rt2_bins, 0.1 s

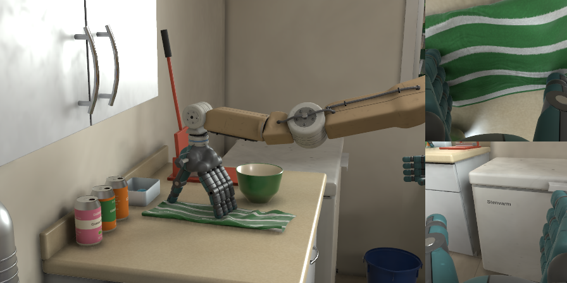R 596 -352 849, 52 84 -13, 85 -53 -2, 156, tips 0 -96 181, 43 93 184, 14 93 184, -14 93 184, -43 93 184. L 537 688 941, 0 0 -100, 87 49 0, 156, tips 0 97 180, 43 -93 183, 14 -93 183, -14 -93 183, -43 -93 183. Camera -901 1495 1521, 84 -50 -23, -51 -86 0

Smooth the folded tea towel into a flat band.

0 128 128 128 128 128 128 0 128 128 128 128 128 128 128 128 128 128 128 128 128 128 128 128 127 128 129 128 127 0 128 128 128 128 128 128 128 128 128 128 128 128 128 128 128
